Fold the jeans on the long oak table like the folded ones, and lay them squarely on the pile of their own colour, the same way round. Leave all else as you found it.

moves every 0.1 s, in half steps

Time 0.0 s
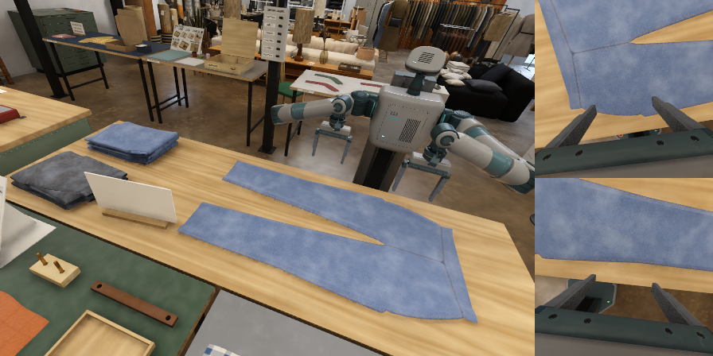C538 R586664508500600500408500540128e531634561 L660661445500600500408500539128e738621431

R502498502 L502498502
R492496501500502502500e497492508
R478490504500504504500e492474523
R453484505497508506500e488460545
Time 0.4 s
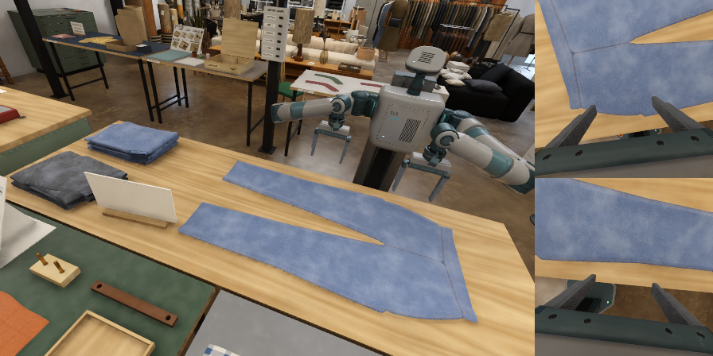C538 R584664509499600500409499541128e531632562 L659661445500600500408500539128e738621431

R431478507495510510500e483446567
R409472509495514512500e484436581
R395468510495516514500e487432589 Le500500498
R384466511492518515500e493436588
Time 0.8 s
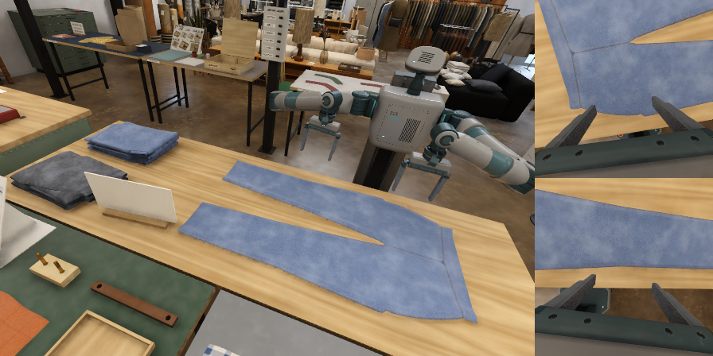C538 R569660510493600498412495548128e528622575 L659661445500600500408500539128e738621431

R380464512492518515500e496458580 L504500500
R378464512492518517500e500476564
R378464512494520518500
R378464512494520518500
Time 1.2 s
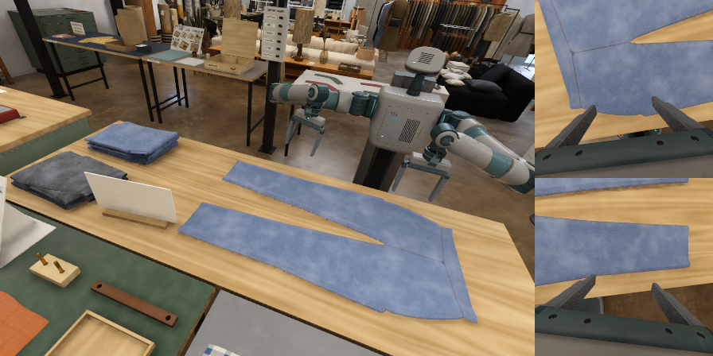C538 R548654512484599496419489557128e528617587 L660661445500600500408500539128e739621431

R380462512494518518500
R380462512494518518500
R380462512492518517500
R378462512492520517500
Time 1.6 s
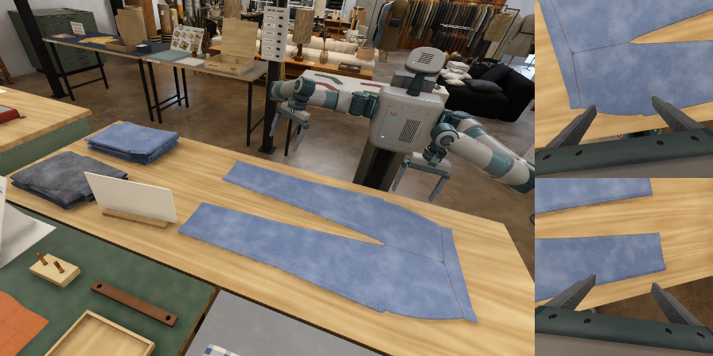C538 R528649514475597494426485566128e528616593 L660661445500600500408500539128e739621431

R378462512492520517500
R378462512494518518500
R378462512494518520500
R380462512494518520500e500494502
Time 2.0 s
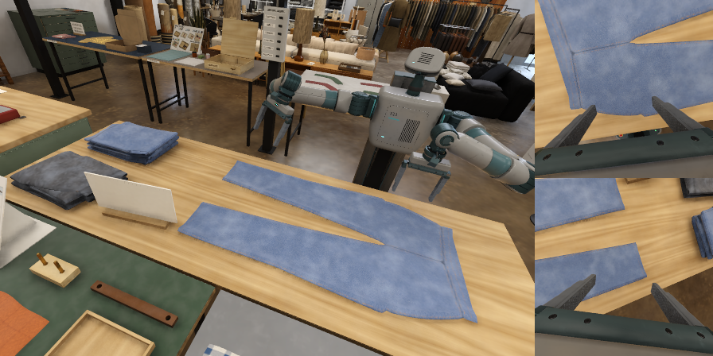C538 R507643516466594494435481574128e528616596 L660661445500600500408500539128e739621431

R380462512494520520500e500492498
R380462514494520518500e500492498
R378462512494518518500e499492488
R378462512494518518500
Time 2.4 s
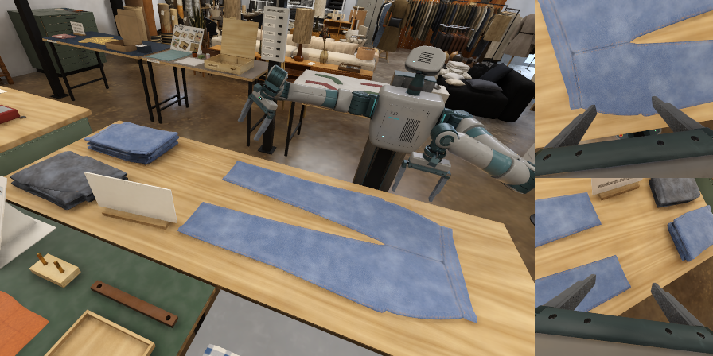C538 R487637518457590496446478581128e528615596 L660661445500600500408500539128e739621431

R380460512494518520500
R380460512492520519500
R380460512492520519500
R380460510492518519500
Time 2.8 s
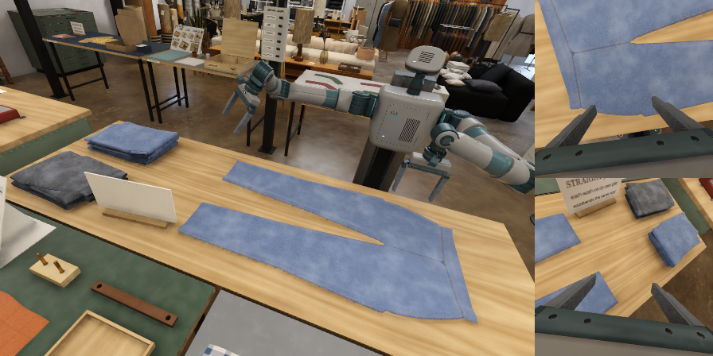C538 R466631521449586498457477587128e528613593 L660661445500600500408500539128e739621431

R380460510494518520500
R380460512494518520500
R380460512494518518500
R382460513494518518500
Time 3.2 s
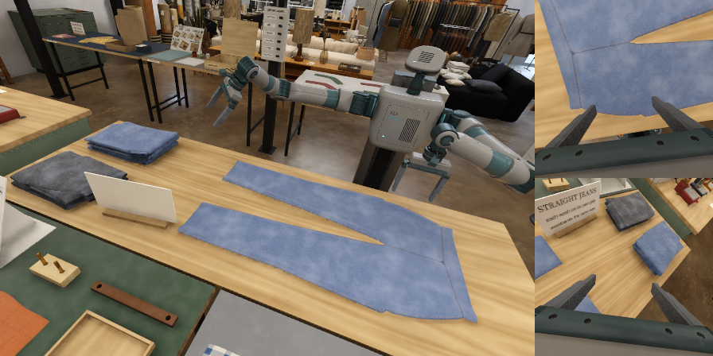C538 R446626523442581501468476592128e528611586 L660661445500600500408500539128e739621431

R382458511494518520500
R387460509494518520500
R395462510494518518500
R411466507494514516500
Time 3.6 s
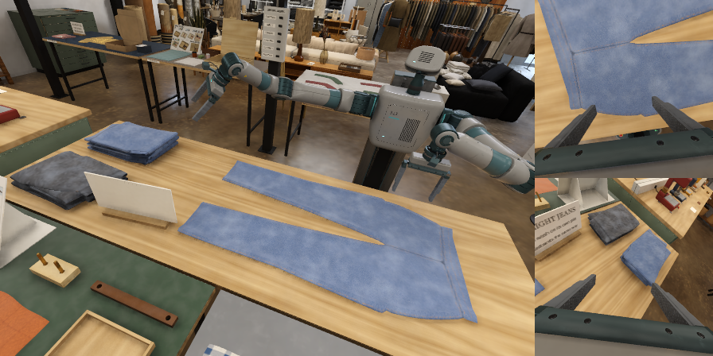C538 R427620525436576505480477595128e529605574 L659661445500600500408500539128e739621431

R431472505497512514500
R455480504
R478486502499504508500
R494492499
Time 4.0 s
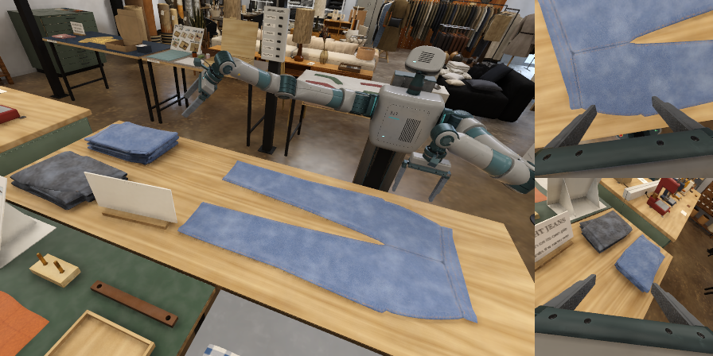C538 R419618526432573507485478596128e532599564 L660661445500600500408500539128e739621431

hold
hold
hold
hold
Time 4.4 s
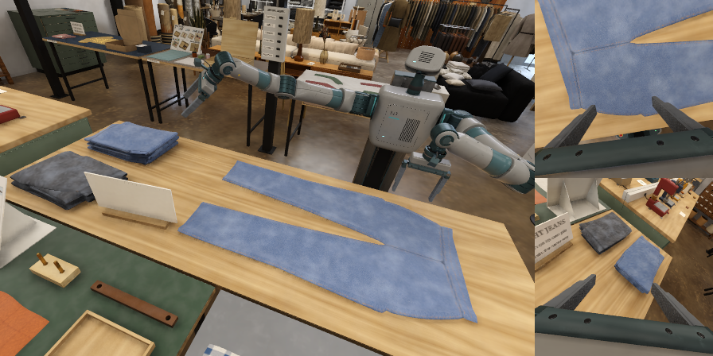C538 R418617526432573507485478596128e532600564 L659661445500600500408500539128e739621431

hold
R508496501
R510494501
hold
hold
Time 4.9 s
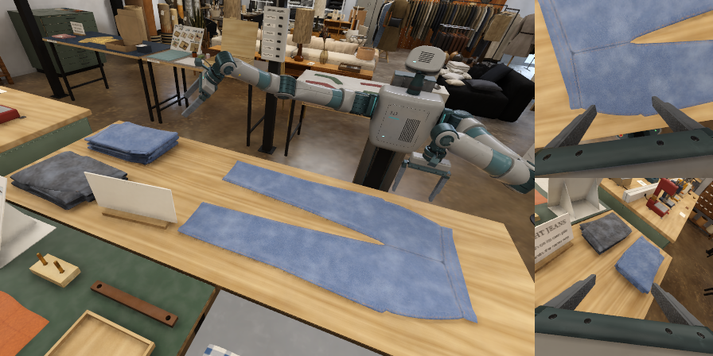C538 R419617526432573507485478596128e532600565 L660661445500600500408500539128e739621431

hold
hold
B504496500
B511488501
B519480502
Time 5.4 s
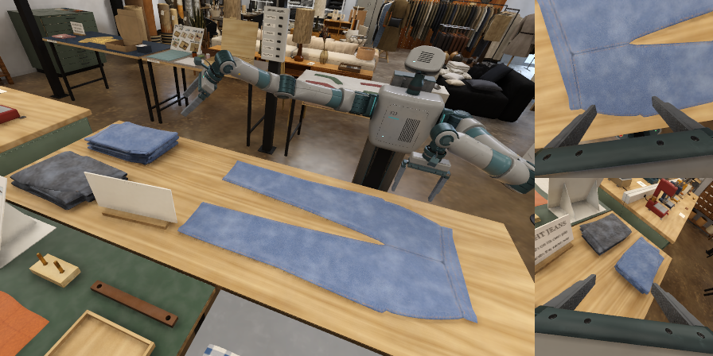C538 R418616525431572506485478596128e529600563 L658661444500600500408500539128e736621430

B525473502
B532466502
R502498502 B537461503
B541457504
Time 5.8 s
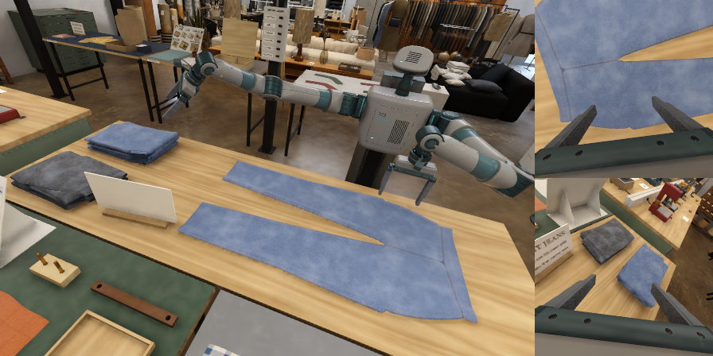C538 R399617516432573506485478596128e511600555 L640661437500600500408500538128e719621423

B543454504
B545452504
B545452503
B543454503
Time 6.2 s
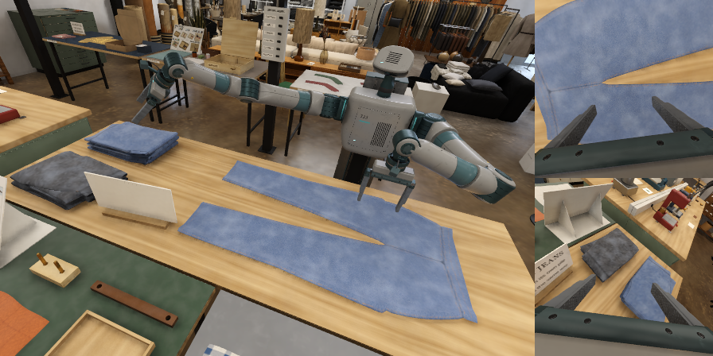C538 R372617502432573505483478596128e484600543 L614661426500600500407500537128e694621414

B540457503
B536461503
B531466503
B525473502
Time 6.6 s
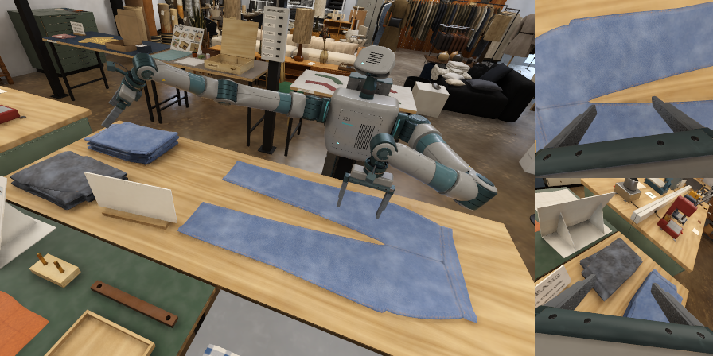C538 R353617492432573505483478596128e462600534 L595661418500600500407500537128e674621406

B519481502
B511489501
hold
hold
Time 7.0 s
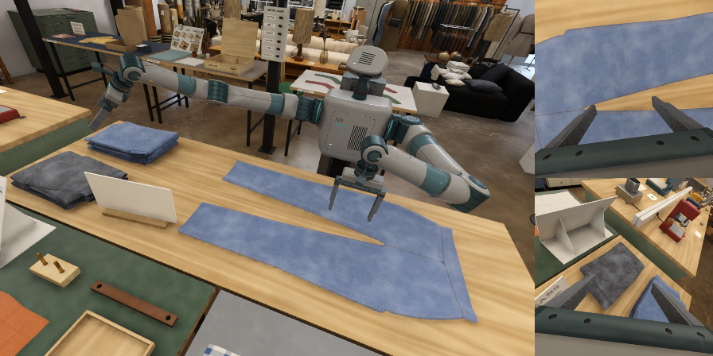C538 R344617487432573505482477596128e455600531 L587661414501600500407500536128e667621403

hold
hold
hold
hold
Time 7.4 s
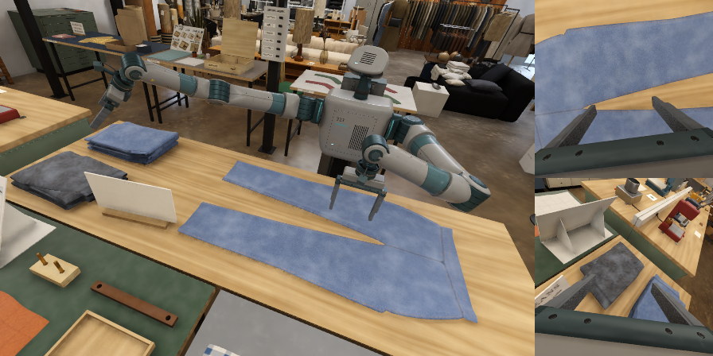C538 R344617488432573504482478596128e455600530 L587661414500600500407500536128e667621403

hold
hold
R525496494500498498460 L515498493500500500460e514488499
R546498484500496496460e493510525 L526498482500500500460e530470503
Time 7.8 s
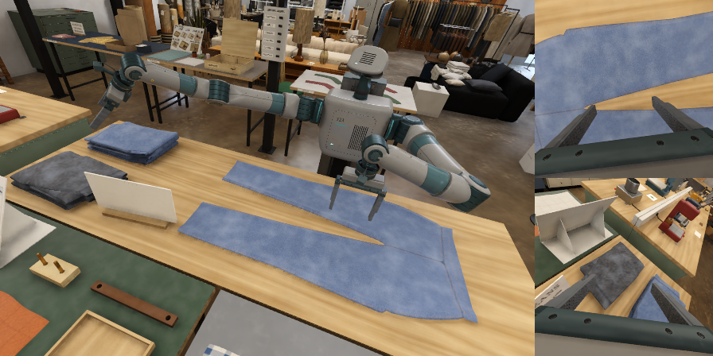C538 R345617487432573504482478596114e455600531 L587661414500600500407500536117e667620403

R577500473503492494460e488516541 L541496470500500500460e554450501
R602502464503490492484 L556492459500500500484e568438507
R623504456505488490500 L569492450e575444509
R634506449505486488500 L576492445e581468510
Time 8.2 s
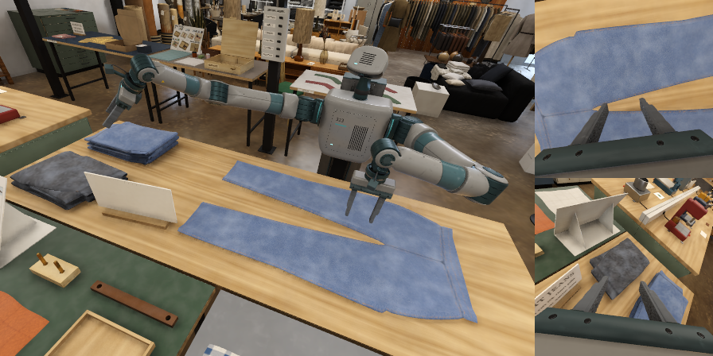C538 R359617482434575502477477594072e453604539 L595661408501600500407501536072e678612404

R638508445505486486500 L576496441e573486511
R636512445506484484500 L576498441
R634514447506484484500 L574498443
R630514446506484484500 L572496445
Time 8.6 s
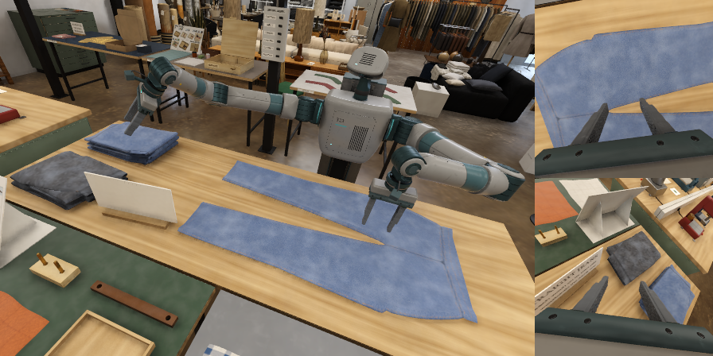C538 R380619472439579499467476591072e452606542 L607660398500600501407500536072e690610406

R626516448506486484500 L570498447
R620518447506486484500 L568502446
R616520447505484486500e503496468 L565504448
R612520449505484486500e505486472 L563504448
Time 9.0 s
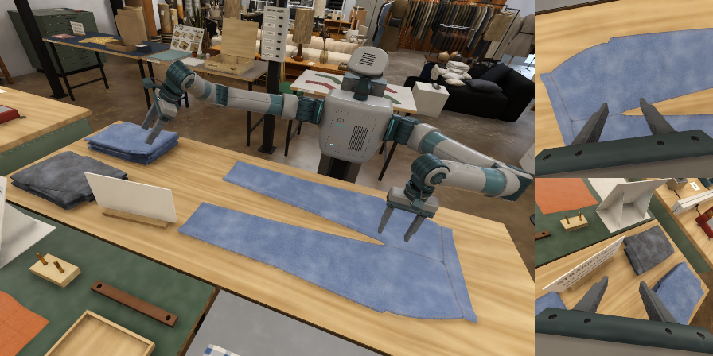C538 R400622463445583497458476587072e453607539 L618661389500600500407500536072e699611408

R607524450505484486500e506476477 L561504450
R603524452506486484500e509474473 L559506452
R597526451506486484500e510470475 L557508453
R593528453506484484500e509480467 L555508453
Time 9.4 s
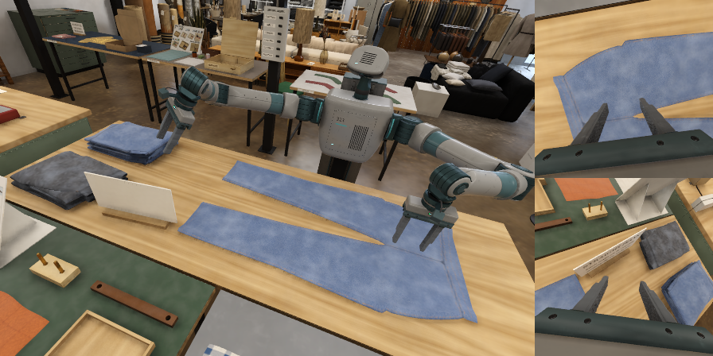C538 R416627455452587495449476583072e454603536 L627662380500600501407500536072e705612409

R587532454505484486500e509484469 L551510455
R583534454505484486500e511480467 L548510457
R577536455505486486500 L546512458
R575536457505486486500 L544512458
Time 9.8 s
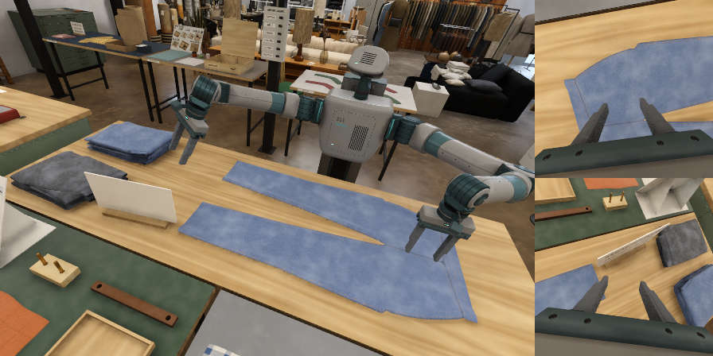C538 R430633447459591494440478577072e455600531 L635664373500600501407500536072e709614411

R570538459505484486500 L542514460498500502500
R564542458505484486500 L540516460
R558544457503484486500 L538518462
R554544459503486486500 L536518463
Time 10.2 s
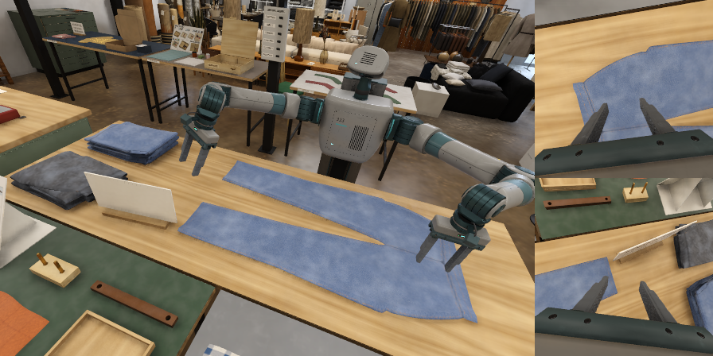C538 R441640439466594493432480571072e456601525 L642666366500600500407500536072e712615412

R550546461505486486500 L532518465
R546548462505484488500 L529518467
R542550462505484488500 L527520467
R538552463505484488500 L527522468
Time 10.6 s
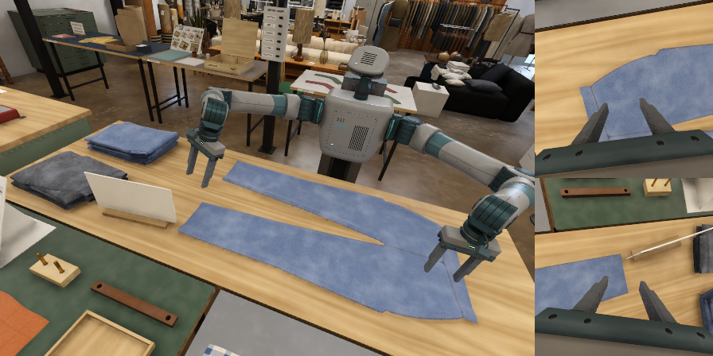C538 R448648433473596494425483564072e458604519 L647670359500600500407500536072e713617412

R532554463503486486500 L525524470
R528558465503486486500 L521524470
R522560464503486488500 L519526472
R517562466505484488500 L517526472
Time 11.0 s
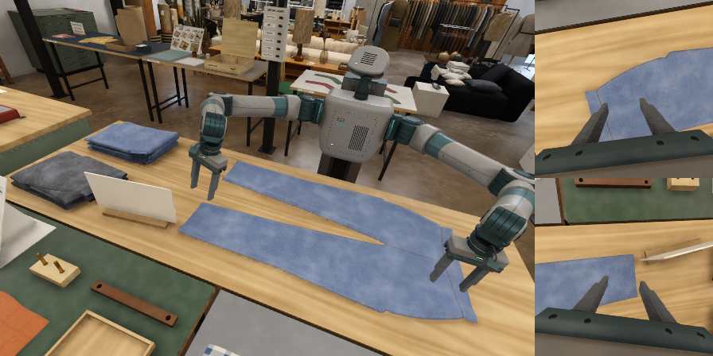C538 R453658426481598494419488557072e459608513 L650674354500600500407500536072e713619412

R513562467505484488500 L515528473
R509564469505484488500 L510528475
R505566468505486488500 L508530477
R501568468503486488500 L506530478
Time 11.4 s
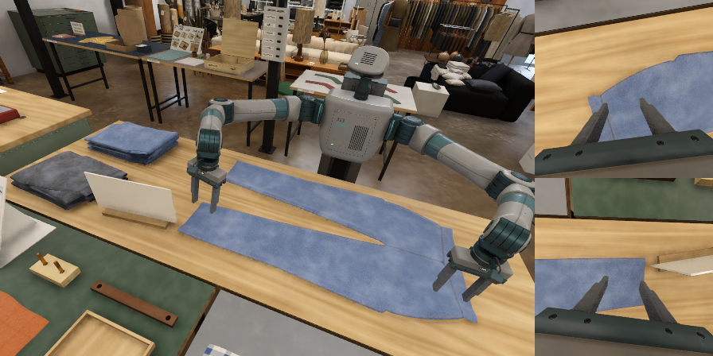C538 R454668420488599496413492549072e462613507 L652679350500600500407500536072e711621411

R497570470503486488500 L506532478
R493570471503484488500 L504534480
R488568475505486488500 L502534482
R486564477503488490500 L499530486
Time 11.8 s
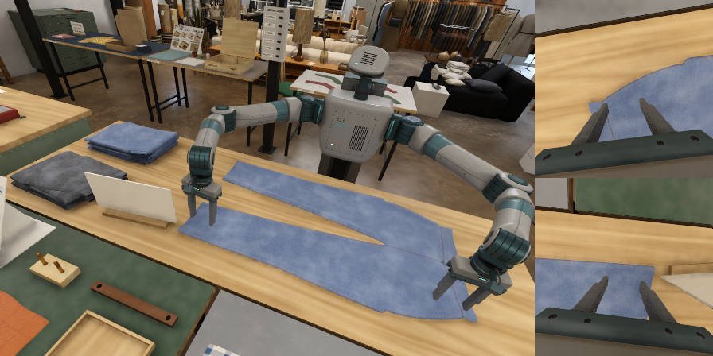C538 R453680415496600498409497541072e465618501 L653685346500600500407500536072e709623411

R486554481503490492500 L499524488
R489540487501492494500 L499518494
R493522493 L500510498
R498508498500498500500 L500504500
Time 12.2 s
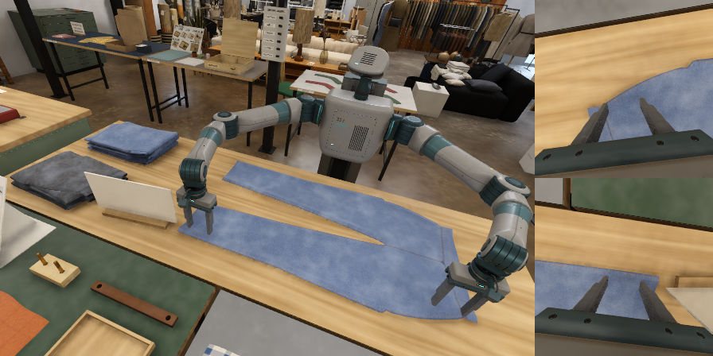C538 R451688412500600500407501537072e467622496 L653689344500600500407500536072e708625410

hold
R500500502
hold
hold
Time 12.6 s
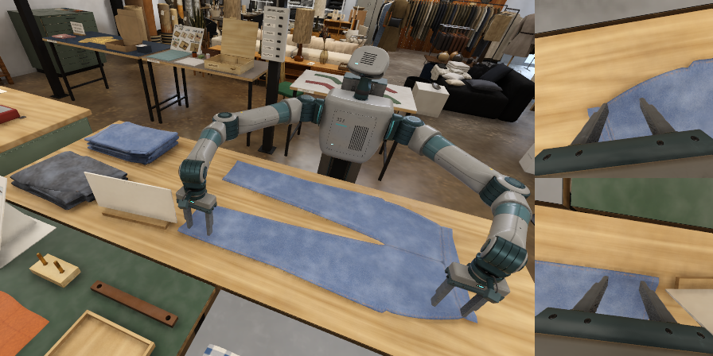C538 R451689412500600500407500537072e468623496 L653689344500600500407500536072e707625410

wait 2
R498498504 L500496504
hold
R498498504
hold
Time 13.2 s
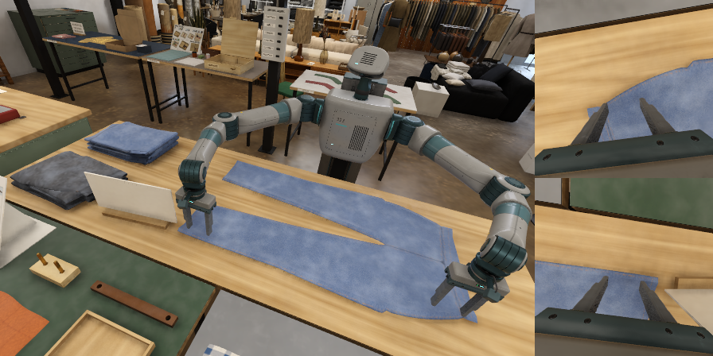C538 R451689412500600500407500537072e467623496 L653689344500600500407500536072e708625410

hold
R500502504 L500502504
R500508504 L497508506
R500518504 L495516508
R502524504 L491522509
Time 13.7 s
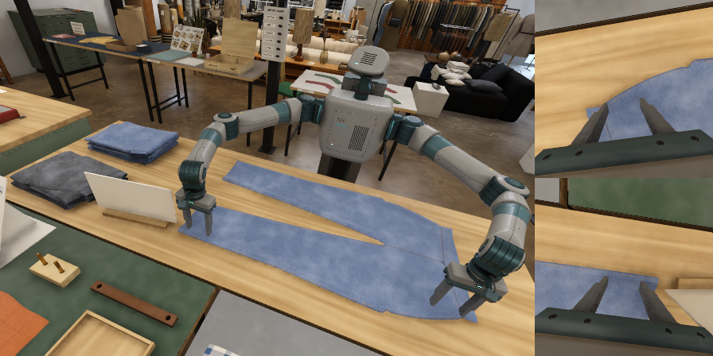C538 R450690412500600500407500537072e467623496 L652690345500600500407500536072e708626410

R502528504 L491526509
R502528504 L489528509
R502524504 L491524509
R502518504 L493518507
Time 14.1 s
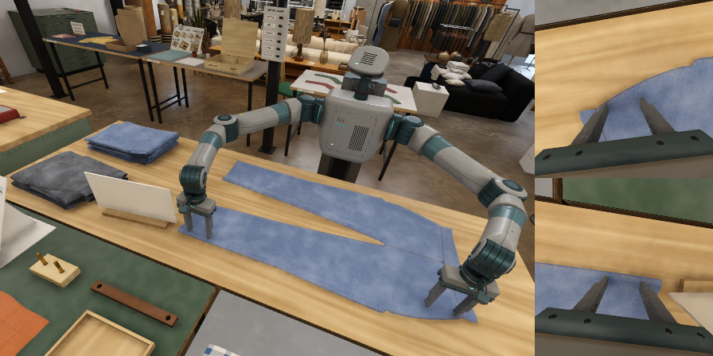C538 R450695412500600500407500537072e467626497 L650695346500600500407500536072e707628410

R502510504 L495510506500500500500
hold
R500500502
hold
hold
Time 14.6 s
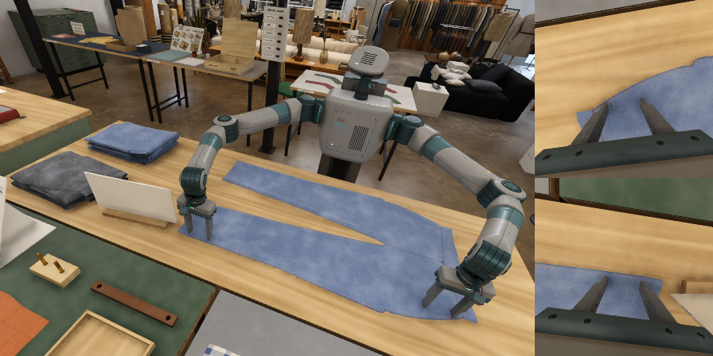C538 R450697413500600500407500537072e467626497 L650697346500600500407500536072e707629410

R502498502
R502500502 L502500502
R502502502 L502502502
R502504502 L502504502
R502506502 L500506502
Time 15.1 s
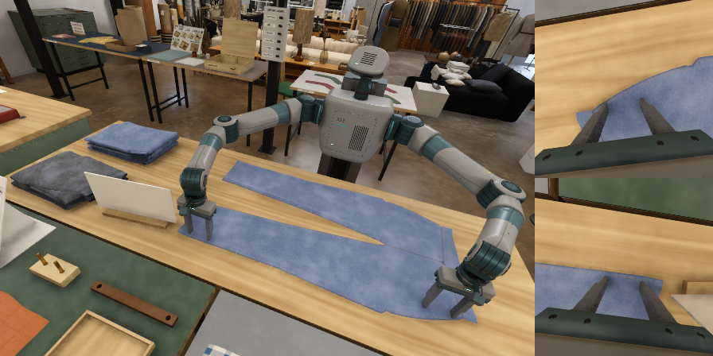C538 R450697413500600500407500537072e467627497 L650697346500600500407500536072e707629410

R502506502 L500506502
R502506502 L500506502
R502506502 L502506502
hold
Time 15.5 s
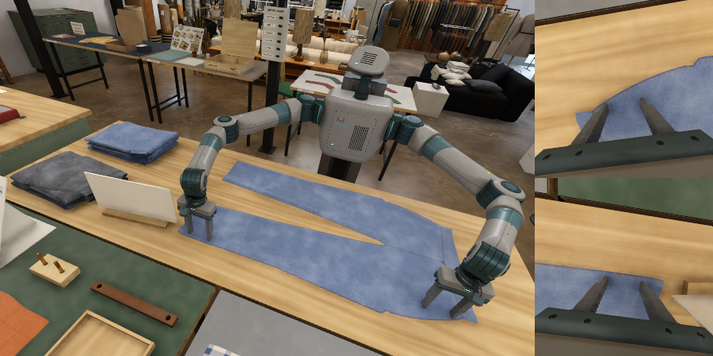C538 R450698413500600500407500537072e467627497 L650698346500600500407500536072e707629410

hold
hold
hold
L500506502
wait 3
R506506501 L496506504
hold
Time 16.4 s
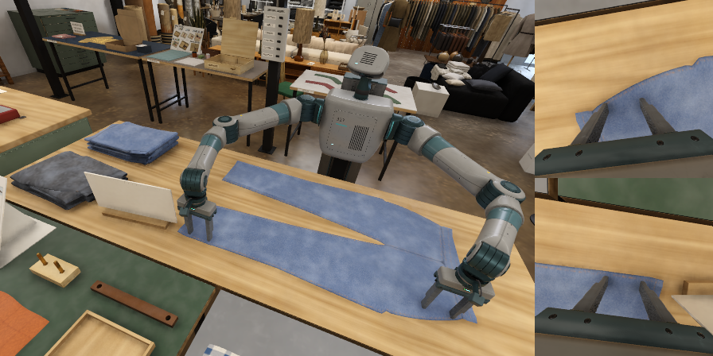C538 R451698413500600500407500537072e467627496 L650698346500600500407500536072e707629410

hold
hold
hold
R506506501500500500497 L493506505500500500497
R512506497 L487506507
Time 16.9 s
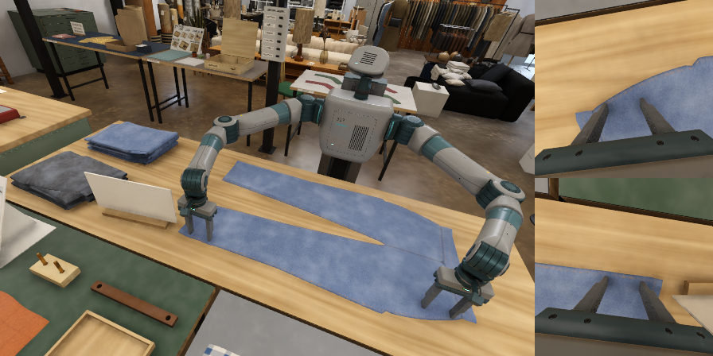C538 R451698412500600500407500537069e468627496 L649698346500600500407500536070e707629410

R518506496500500500497 L483506508500500500497
R523506494 L479506510
R523506494500498500497 L479506510502500500497
R523506494 L477506512
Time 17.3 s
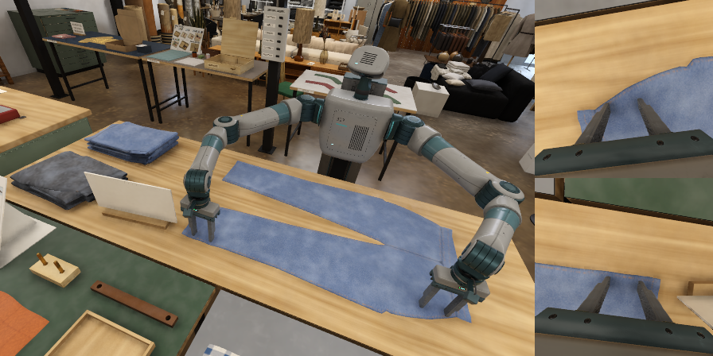C538 R454698411500600499407500537063e468627496 L647698347500600500407500536063e705630410

R523506494500500498497 L479506512500500500497
R523506494 L477506512500500500500
R520506496502500498497 L483506510500500500497
L487506507
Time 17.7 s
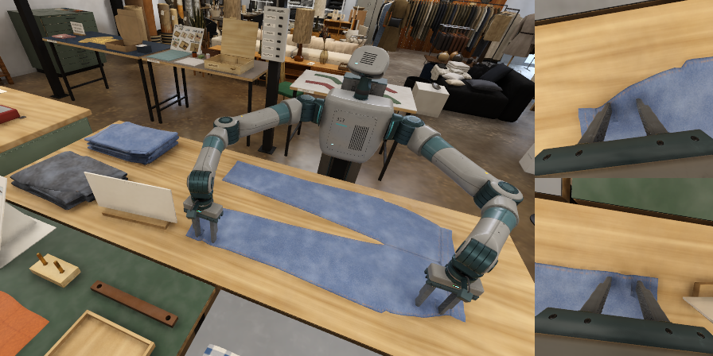C538 R457698410500600500407500536057e468627495 L644698349500600500407500536057e704630409

R508506499500500500497 L493506505500500500497
hold
R504506502500500500497 L498508504500500500497
hold
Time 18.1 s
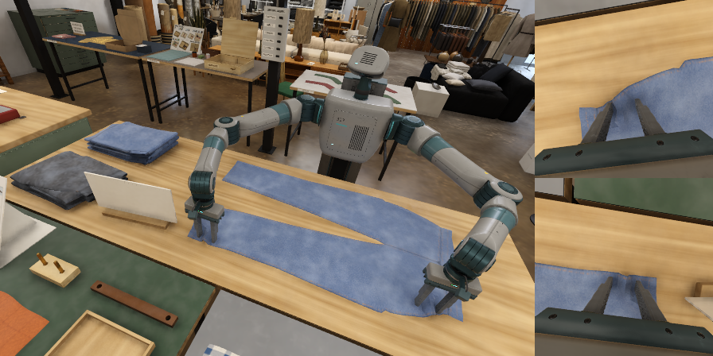C538 R457698410500600500407500536051e469627495 L643698349500600500407500536052e704630409

R502506502500500500497 L500508502502500500497
hold
R502506502500500500497 L500506502500500500497
hold
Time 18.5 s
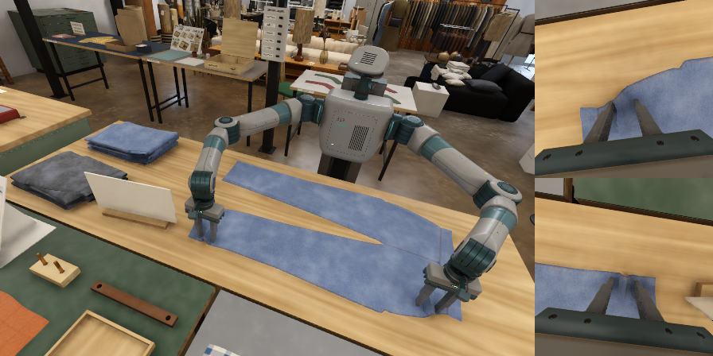C538 R458698410500600500407500536046e469627495 L643698349500600500407500536047e703630409

R502506502500500500497 L500508502500500500497
hold
R502506502500500500497 L502508502500500498497
hold
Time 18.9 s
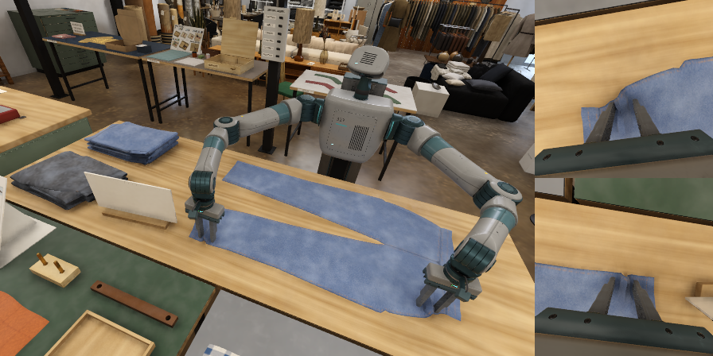C538 R458698410500600499407500537041e468627495 L643698349500600500407500536042e703630409

R502506502500500500497 L502506502500500500497
hold
R502506502502500500497 L502508502500500500497
hold
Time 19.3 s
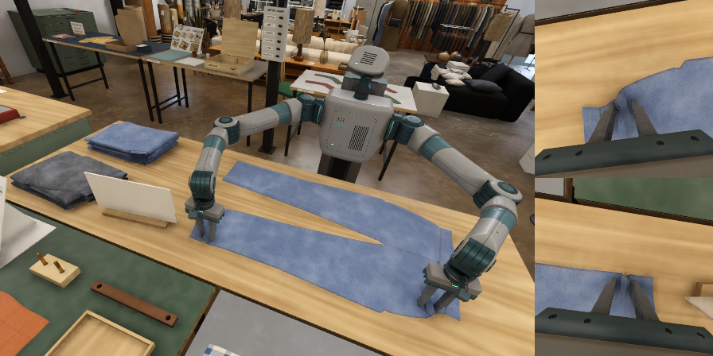C538 R458698410500600499407500537036e468627495 L643698349500600500407500536037e704630409

R502506502500500500497 L500508502500500498497
hold
R500506502500500500497 L500506502500500500497
hold
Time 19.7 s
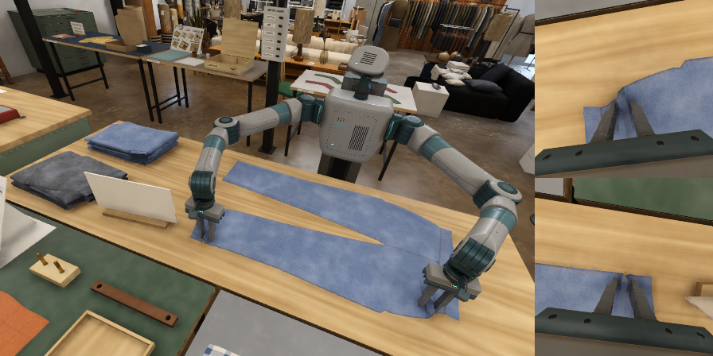C538 R458698410500600499407500537030e468627495 L643698349500600500407500536032e703630409

R502506502500498498497 L502508502500500500497
hold
R502506502500500500497 L502508502500500500497
hold
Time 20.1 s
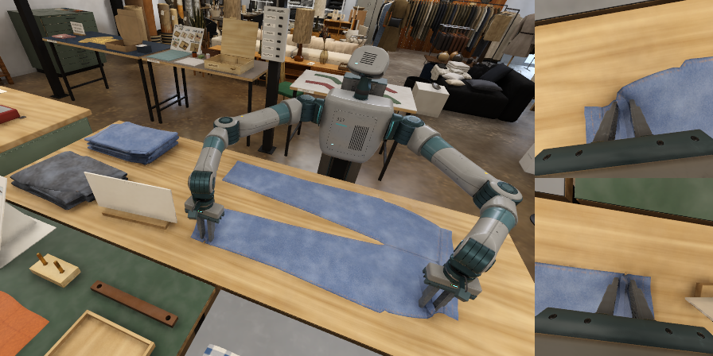C538 R458698410500600499407500536025e469627495 L643698349500600500407500536027e704630409

R502506502502500500497 L502508502500500500497
hold
R502506502500500500497 L500508502500500498497
hold
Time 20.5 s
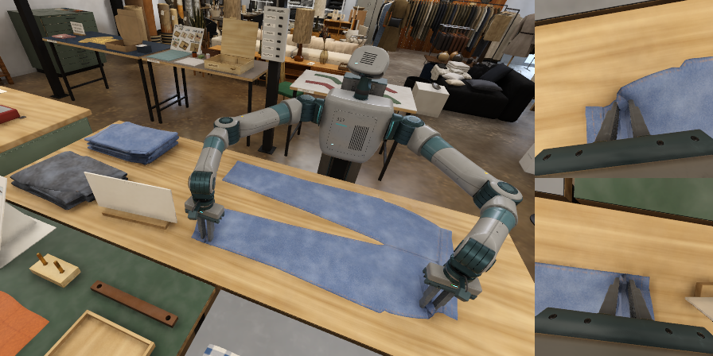C538 R458698410500600500407500536020e469627494 L643698349500600500407500536022e704630409

R502506502500500500497 L500508502500500500497
hold
R502506502500500500497 L502508502500500500497
hold
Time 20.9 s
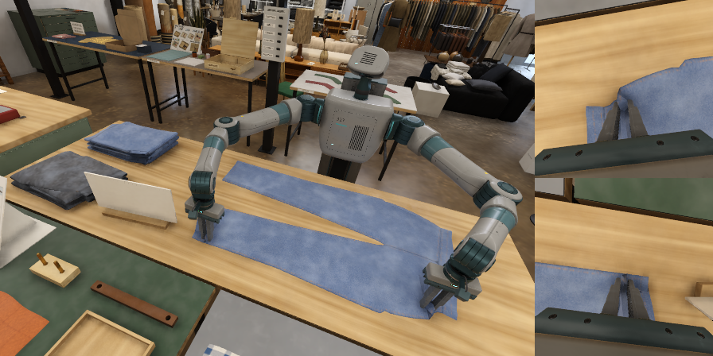C538 R458698410500600500407500536015e469627495 L643698349500600500407500536018e704630409

R502506502500500500497 L502508502500500500497
R502506502500500500492 L502506502502500500491
R502506502500500500493 L502508502502500500492
L500508502500500500495
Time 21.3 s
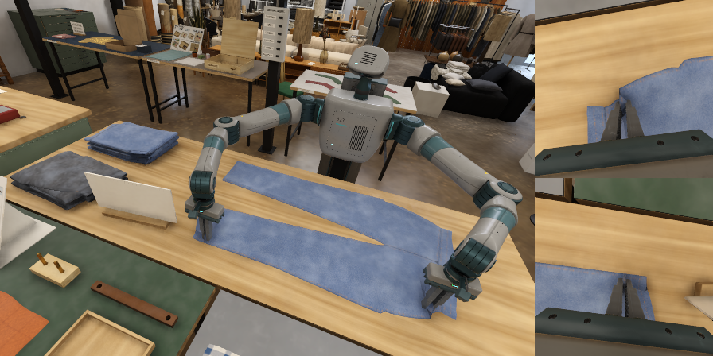C538 R457698410500600500407500537006e468627495 L643698349500600500407500536011e703630409

L500508502500500500495
hold
L500506502
R502508500
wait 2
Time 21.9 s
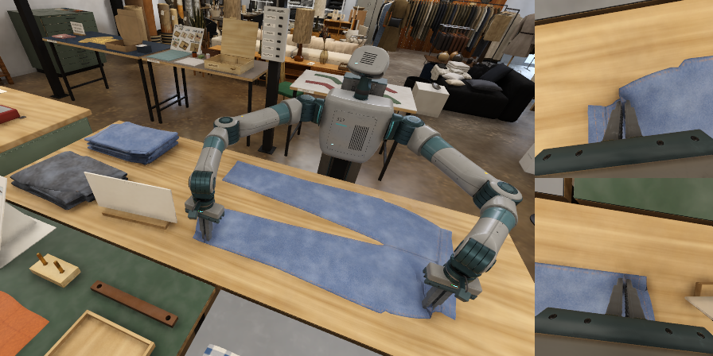C538 R457698410500600500407500537006e469627495 L643698349500600500407500536006e703630409

hold
R504496502 L500498502498500500500
R504484504 L502488502
R505466507496498500500 L502472504496500502500
R505448511494498501500 L501456506494500503500
